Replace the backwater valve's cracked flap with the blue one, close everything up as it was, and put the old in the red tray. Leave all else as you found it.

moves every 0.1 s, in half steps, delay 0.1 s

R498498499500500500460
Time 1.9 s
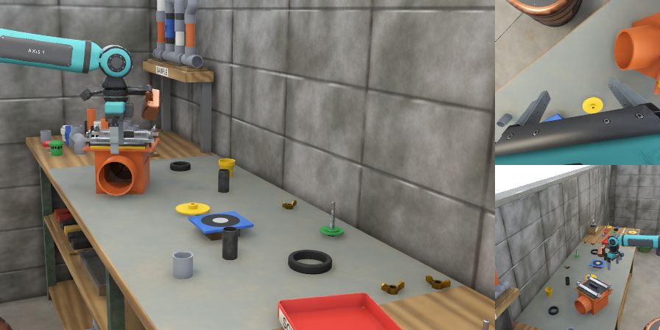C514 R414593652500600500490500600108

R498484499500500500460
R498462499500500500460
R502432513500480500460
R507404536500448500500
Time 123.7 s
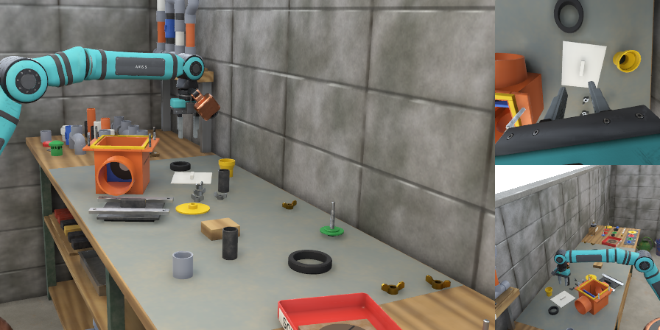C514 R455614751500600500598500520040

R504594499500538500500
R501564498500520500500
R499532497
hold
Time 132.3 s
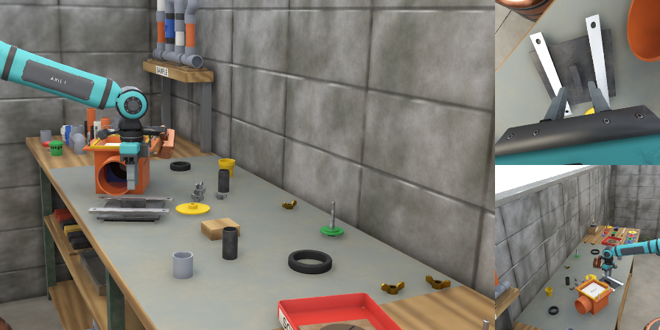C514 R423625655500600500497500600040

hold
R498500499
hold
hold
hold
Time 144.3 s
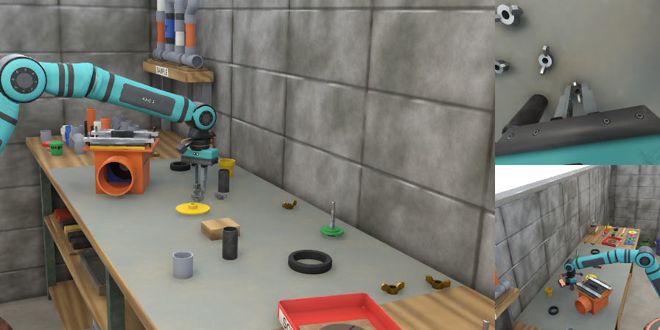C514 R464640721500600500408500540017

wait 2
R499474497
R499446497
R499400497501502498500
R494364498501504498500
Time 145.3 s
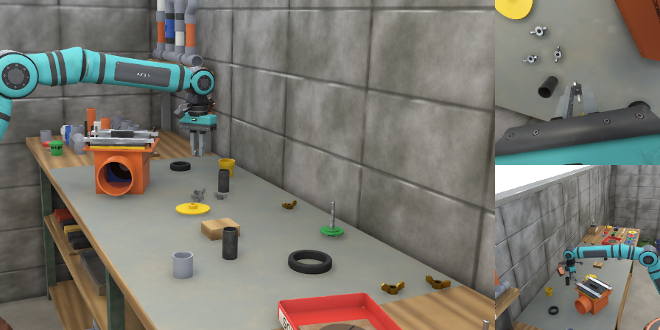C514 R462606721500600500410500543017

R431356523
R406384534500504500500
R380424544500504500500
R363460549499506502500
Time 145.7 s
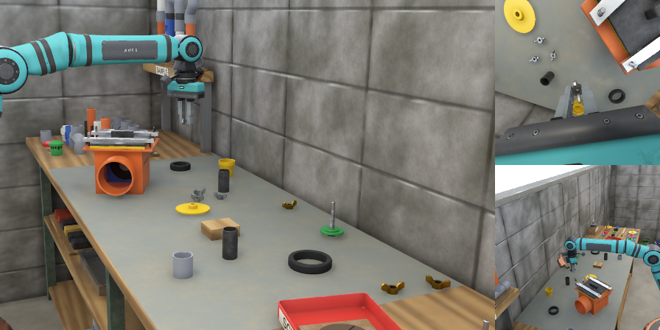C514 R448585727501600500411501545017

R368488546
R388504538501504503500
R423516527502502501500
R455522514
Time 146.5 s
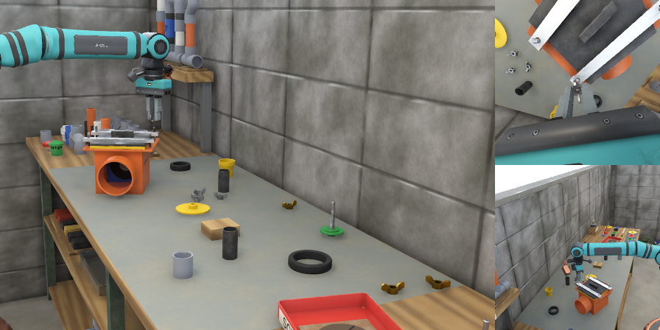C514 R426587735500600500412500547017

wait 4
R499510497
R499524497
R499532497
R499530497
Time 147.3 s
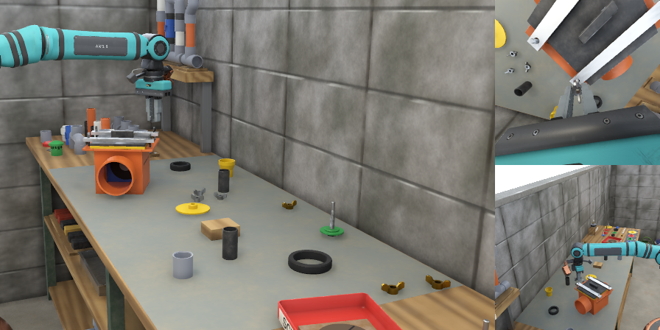C514 R426590735500600500412500547017

R499520497
hold
hold
hold
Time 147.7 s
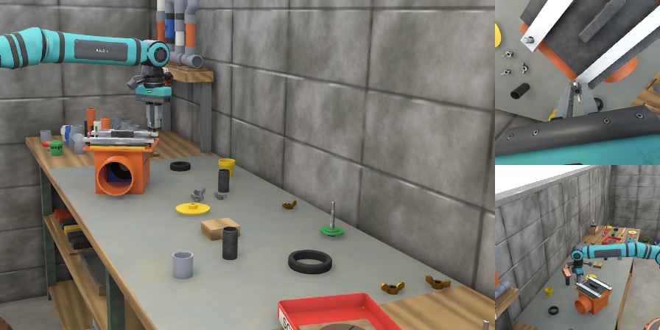C514 R426593735500600500412500547017

hold
R497506497
R497514497500506500500
R497514497500538500500
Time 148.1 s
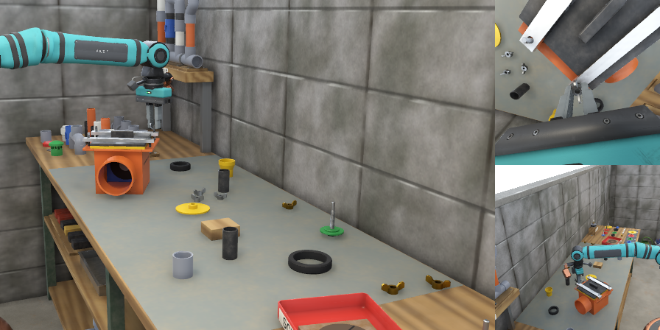C514 R426595735500600500413500549017

R499508497500574500500
R499502497500604500500
R499502497500618500500
R499502497500620500500
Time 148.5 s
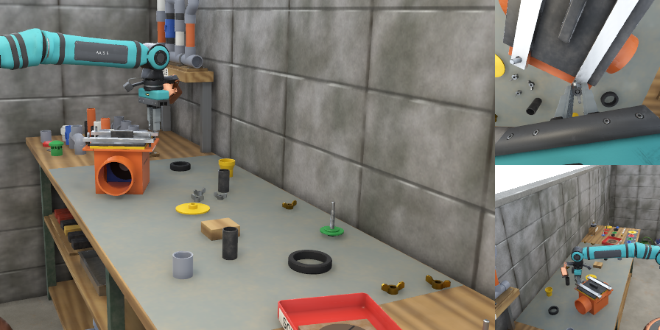C514 R426595735500600500454500589017

R499502497500614500529
R499502497500580500500
hold
R497498497500514500500
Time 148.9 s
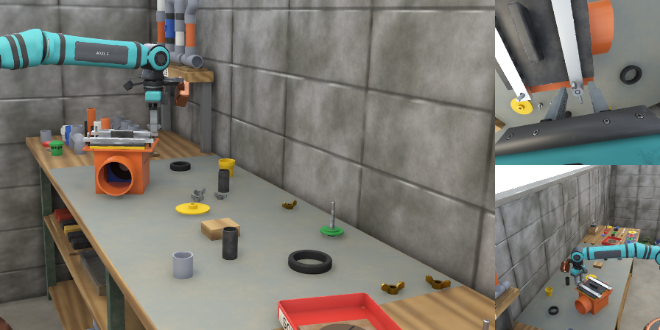C514 R426596735500600500495500600046

R496494499500498500500
R496492499500462500500
R494490498500424500500
R473492491500396500500
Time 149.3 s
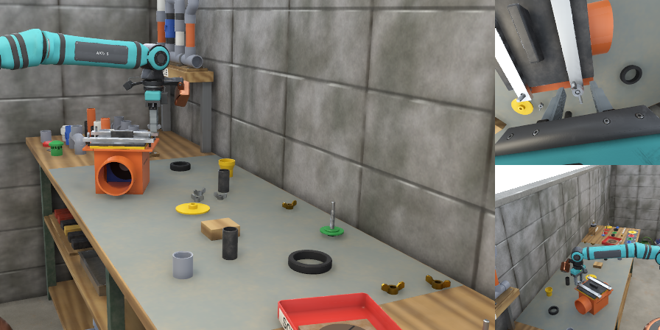C514 R426596735500600500479500598046

R450494485500392500500
R441494493500420500500
R447496505
R463498523
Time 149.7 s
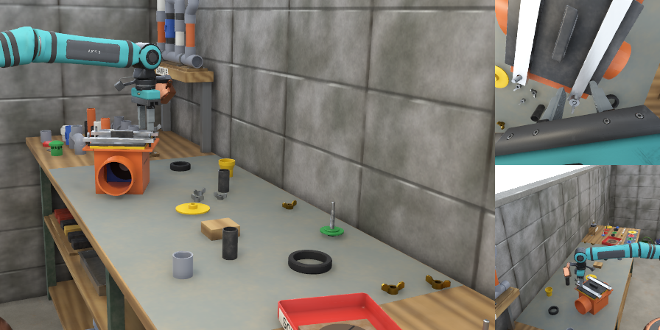C514 R418595734500600500434501575046

R472500533
R488498540
R502498543
R519496544
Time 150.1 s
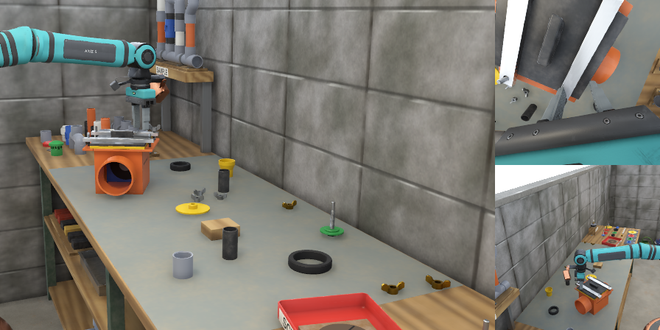C514 R416595742500600499434500575046

R531496540
R541496529
R545498517
R544498500
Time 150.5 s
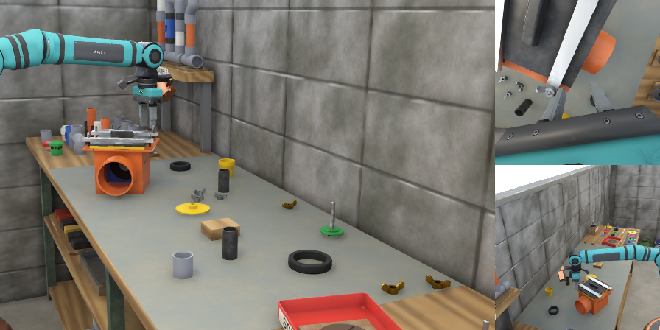C514 R423595747500600499434500575045

R536496487
R523496482
hold
hold
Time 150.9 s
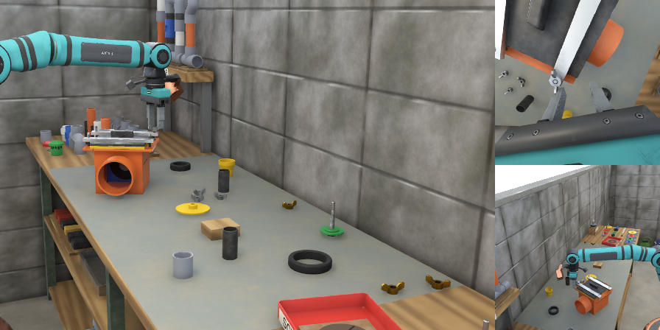C514 R426595745500600500434500575045

hold
hold
hold
hold
R507498485
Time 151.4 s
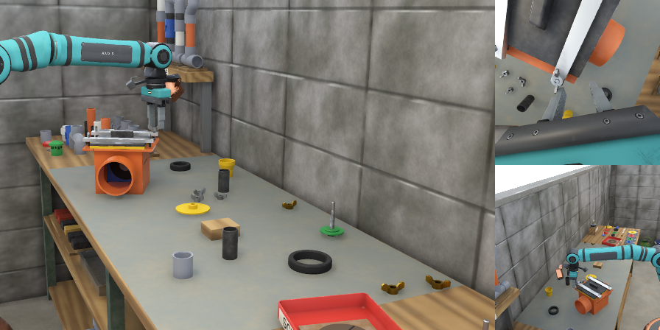C514 R426595745500600500434500575045

R513498473
R507498460
R494496454
R477496454
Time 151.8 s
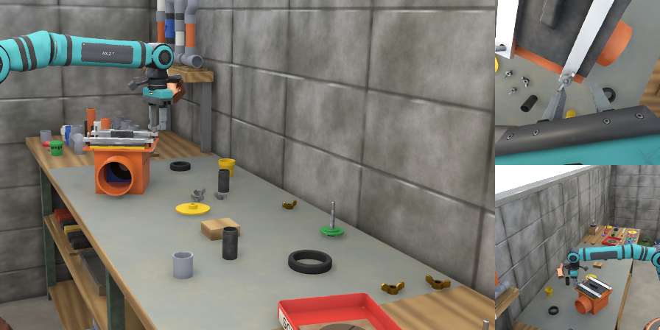C514 R428596740500600500434500575045

R466496457
R456496466
R451496477
R451496494
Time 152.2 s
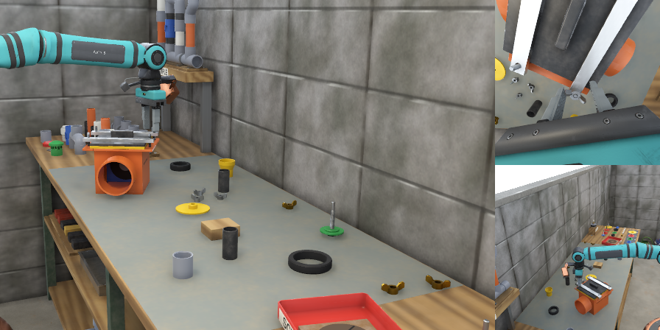C514 R422595734500600500434500575046

R457498509
R465498522
R473498531
R487498540
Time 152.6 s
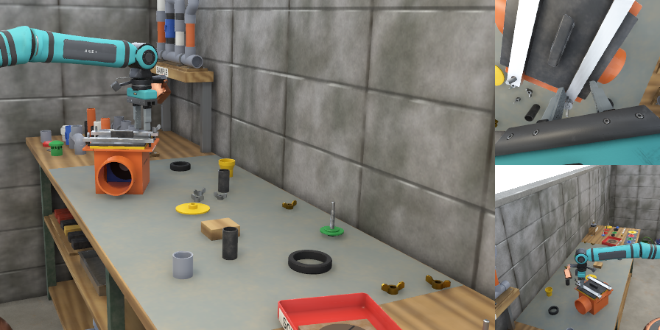C514 R416595737500600500434500575046

R500498542
R517498544
R529498539
R538498530
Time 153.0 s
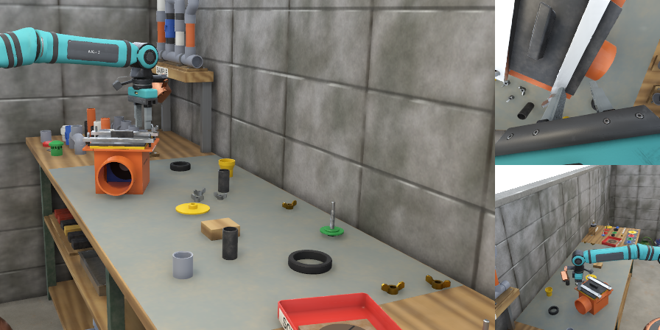C514 R417595744500600499434500575046

R544498521
R545496505
R542496489
R534496474
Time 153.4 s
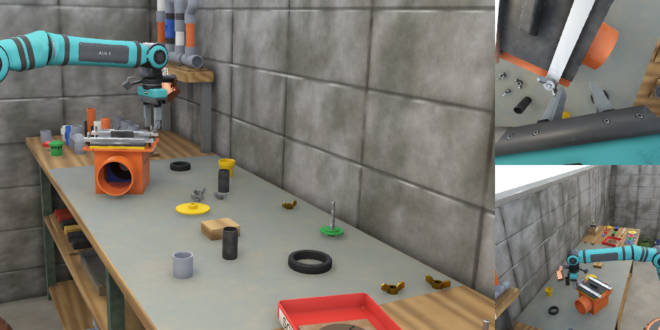C514 R425596746500600500434500575045

R527496465
R512498458
R499498453
R480498453
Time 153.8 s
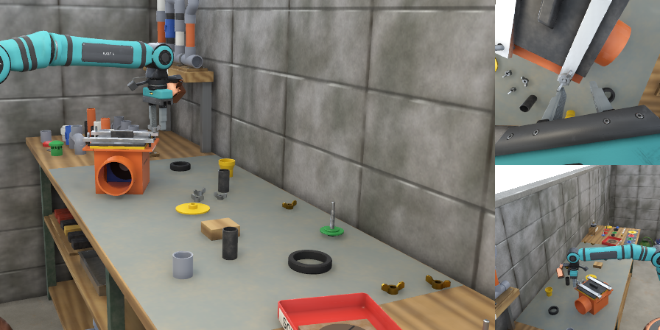C514 R428596740500600500434500575045

R469496456
R458496463
R452496473
R453496490
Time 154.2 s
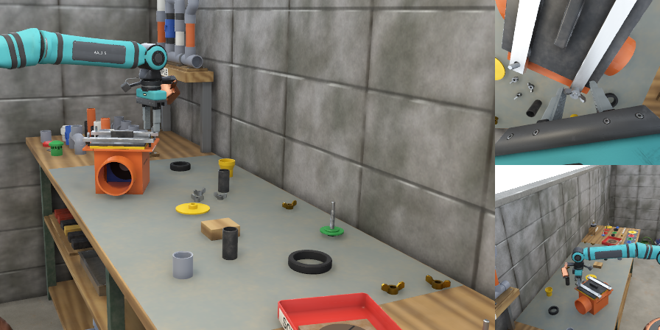C514 R421596734500600500434500575046

R456498506
R462498519
R469498530
R482498536
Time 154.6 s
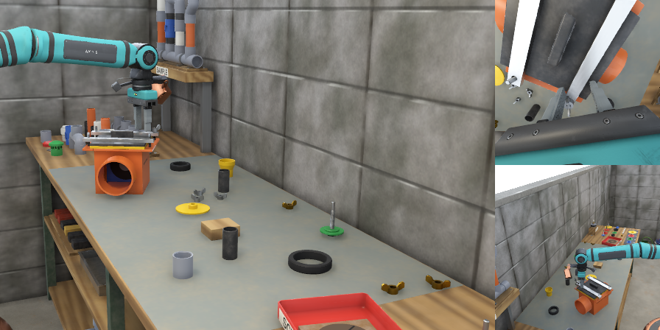C514 R415596737500600500434500575046

R496498543
R513498542
R526496541
R538496532
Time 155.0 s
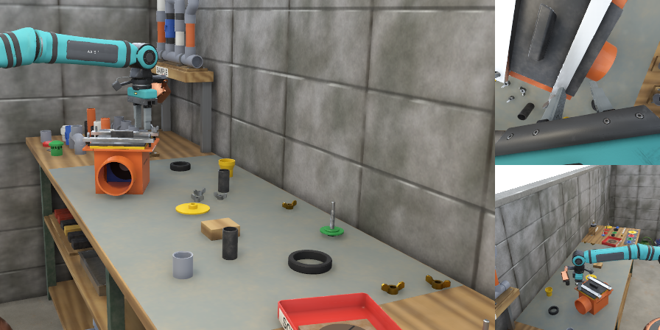C514 R417596743500600499434501575046

R542496525
R546498509
R542498493
R535496478
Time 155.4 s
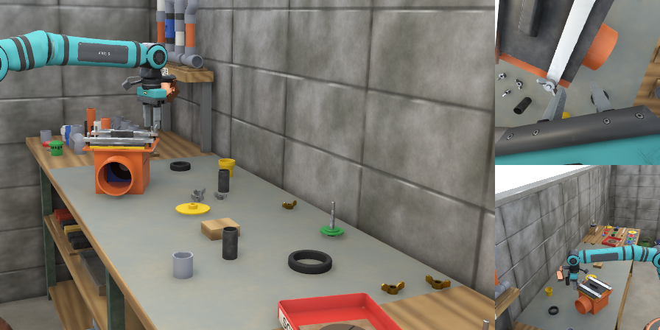C514 R425596746500600500434500575045

R528496467
R516498459
R503498454
R486498453
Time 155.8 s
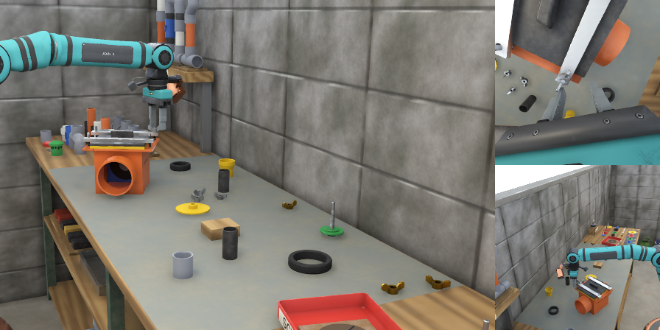C514 R428596740500600500434500575045

R471496454
R460496461
R453496469
R453496484
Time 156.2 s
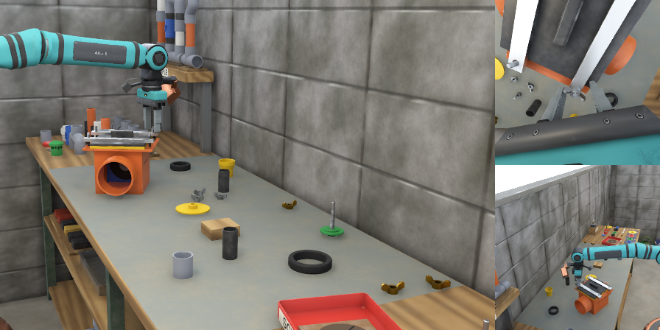C514 R422596734500600500434500575046

R454498499
R459498516
R466498526
R479498537
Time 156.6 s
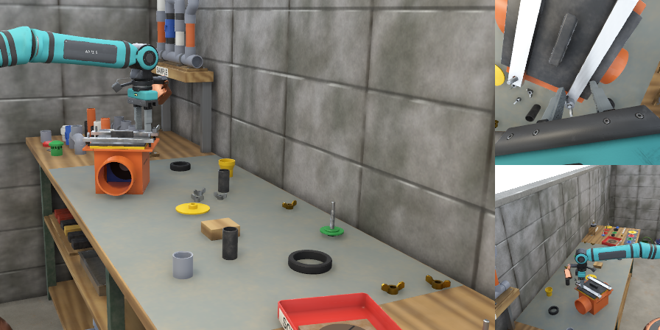C514 R415596736500600500434500575046

R492498542
R509498543
R524498542
R535496535
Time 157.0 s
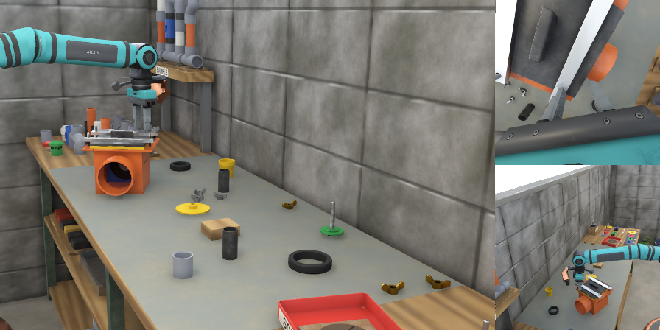C514 R417596744500600499434500575046

R541496529
R544496513
R543498498
R538496481
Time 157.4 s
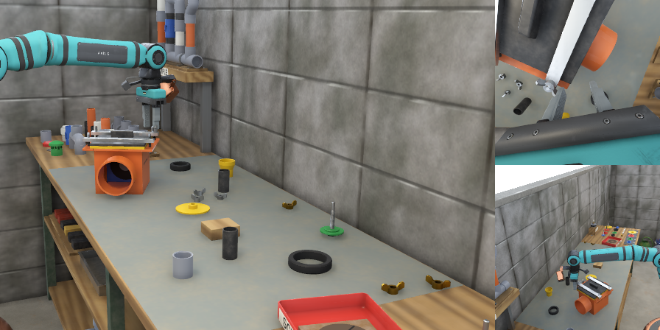C514 R424596747500600499434500575045

R531496470
R520498460
R507498454
R488498454
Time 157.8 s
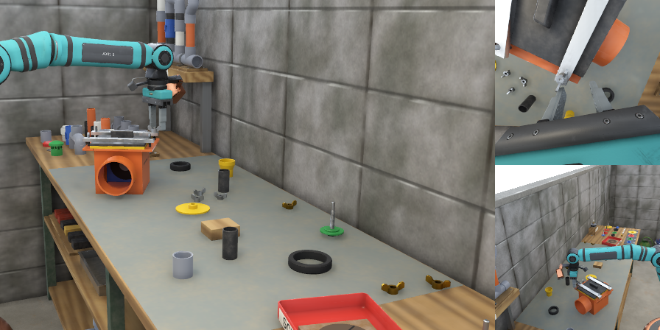C514 R428596740500600500434500575045

R476496458
R476496471
hold
hold
